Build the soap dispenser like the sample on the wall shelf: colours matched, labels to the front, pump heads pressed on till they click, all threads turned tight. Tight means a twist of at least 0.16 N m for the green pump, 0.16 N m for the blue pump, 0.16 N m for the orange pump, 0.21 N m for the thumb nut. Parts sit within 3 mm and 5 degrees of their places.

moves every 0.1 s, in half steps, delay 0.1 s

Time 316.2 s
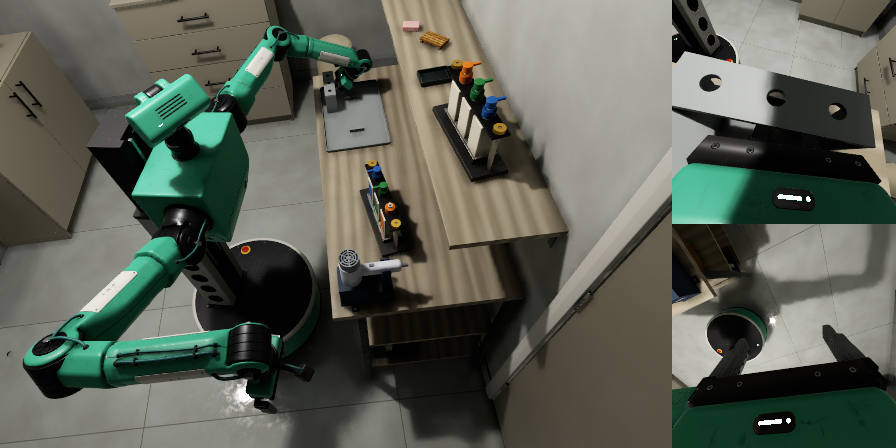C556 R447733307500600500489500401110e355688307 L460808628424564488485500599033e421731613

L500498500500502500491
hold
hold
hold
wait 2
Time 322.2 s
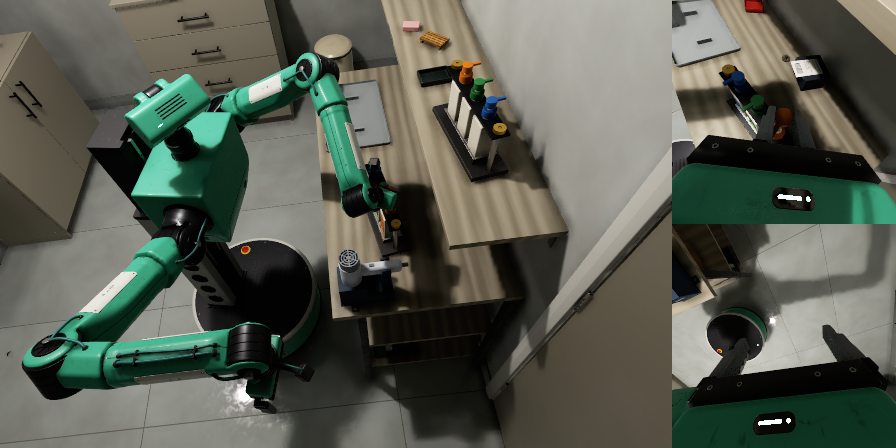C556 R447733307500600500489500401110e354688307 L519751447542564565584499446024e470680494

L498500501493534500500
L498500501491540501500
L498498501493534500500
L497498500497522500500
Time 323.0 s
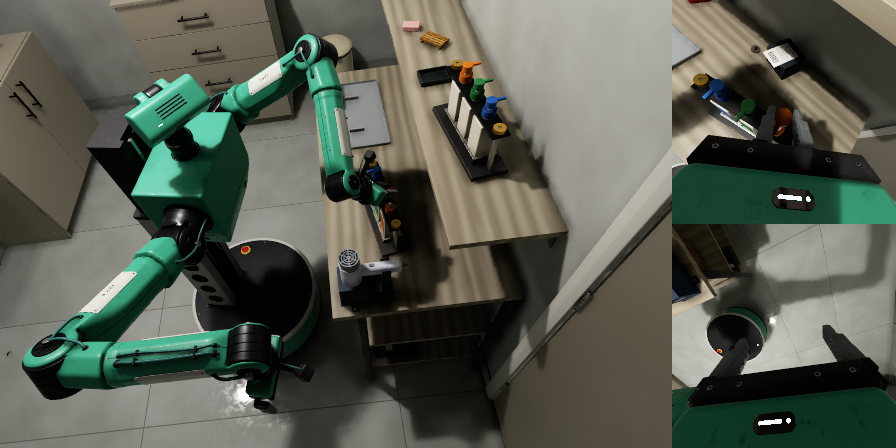C556 R447733307500600500489500401110e354688307 L518751446561567542561495421024e469675506

hold
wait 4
L500518503
L498536501498500501500
L500542500
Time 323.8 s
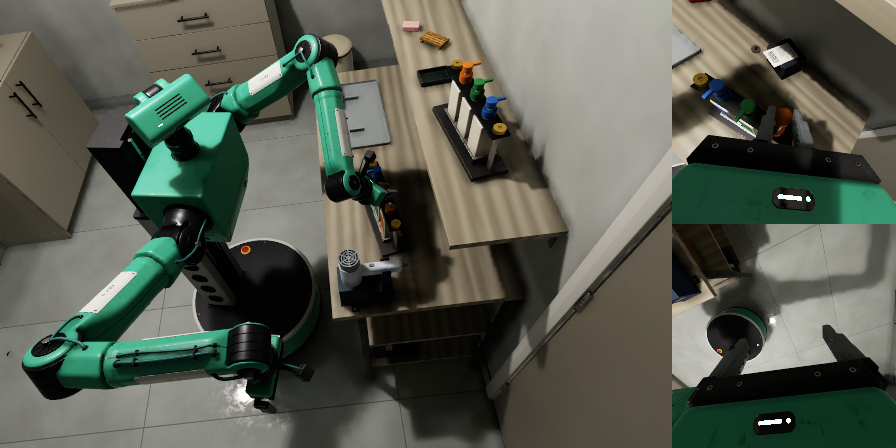C556 R447733307500600500489500401110e354688307 L519752446561567543561495421024e470676506

L498538501
L498530501498500501500
L498524504
L501520504
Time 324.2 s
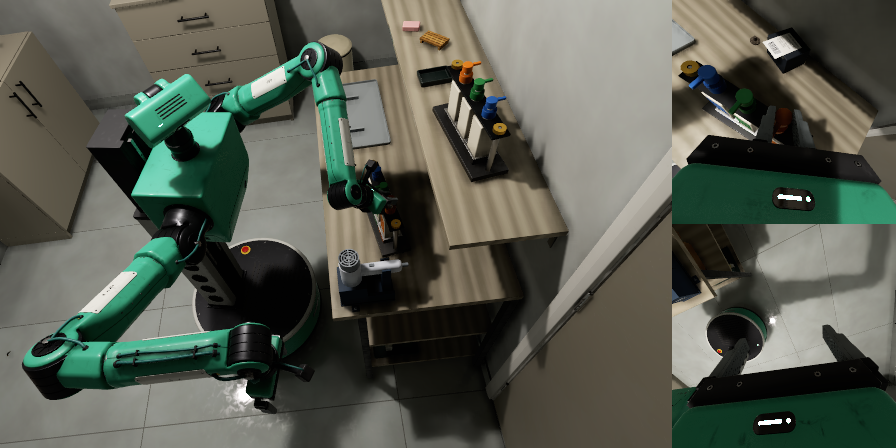C556 R447733307500600500489500401110e354688307 L519760446561567542561495421024e472681504

L501520504
L501524504
L503528505
L505528507
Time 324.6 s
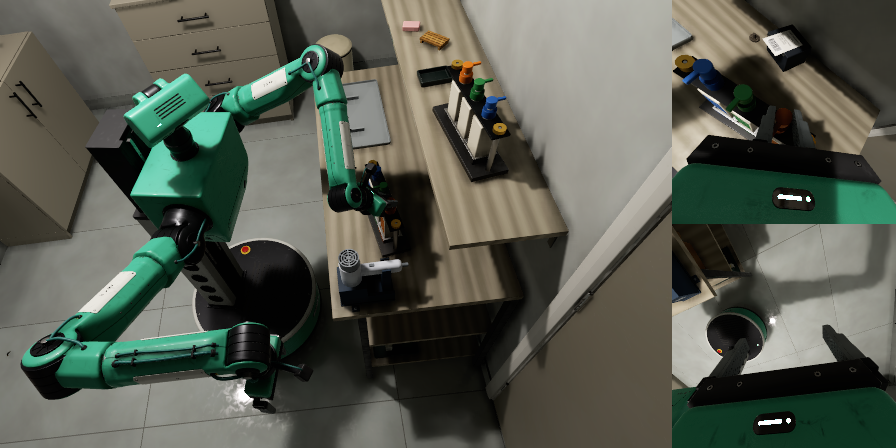C556 R447733307501600500489500401110e354688307 L519764446561567542561494421024e473682504

hold
hold
L502518506
L500510503
L497500502
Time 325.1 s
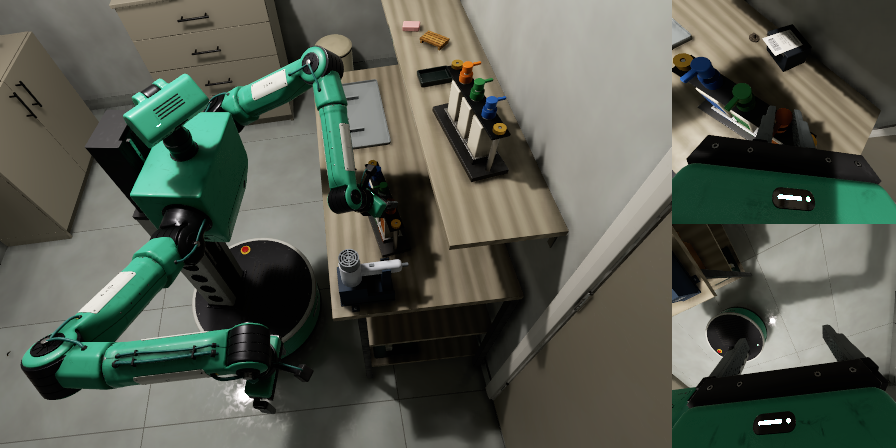C556 R447733307500600500489500401110e355688306 L519765446562567542561494421024e474683503

L497498502
hold
hold
hold
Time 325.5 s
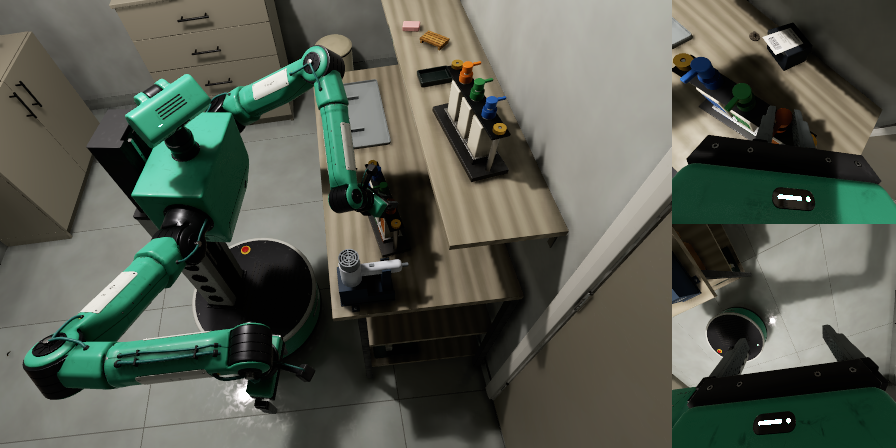C556 R448733307500600500489500401110e355688307 L519765446561568542561494421024e474683504

L498498501500500500509
hold
hold
L498498504500500500509
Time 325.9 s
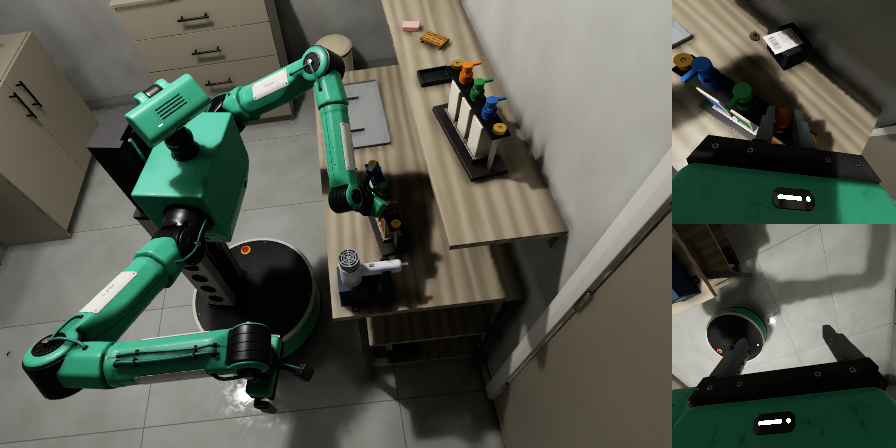C556 R447733307500600500489500401110e354688307 L519765446561568542561495421025e474683504

L498496504
L500494503
hold
hold
hold
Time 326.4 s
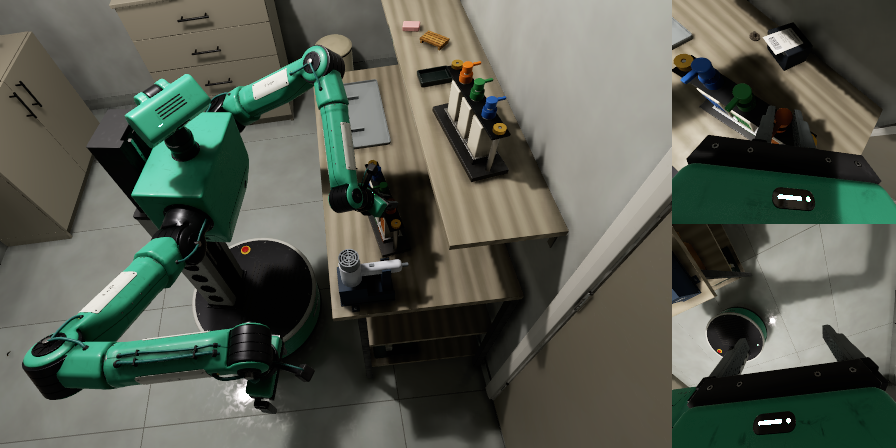C556 R447733307500600500489500401110e354688307 L519764446560568542561495421025e474683504

L497498502
L497500502500500500515
hold
hold
L498500501
